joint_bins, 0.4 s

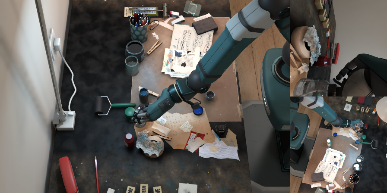R joints -19 22 131 -39 -50, 592 162 84, 69 -25 -68, 52 82 23, 27, tips 15 18 124, 16 76 125, 6 44 75. Torso joints 483. Camera 537 871 1384, 2 -51 -86, -100 -1 -2

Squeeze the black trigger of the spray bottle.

128 129 130 123 126 72 128 128 128 128 128 128 128 128 128 128
